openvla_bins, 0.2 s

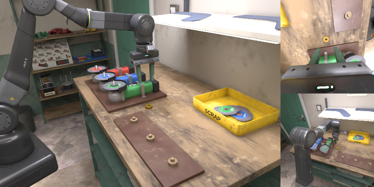R 23 -63 938, 6 91 42, -93 20 -30, 44. Base. Camera 474, -7 -91 -42

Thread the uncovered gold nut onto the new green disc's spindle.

133 137 130 127 117 123 102 128 128 128
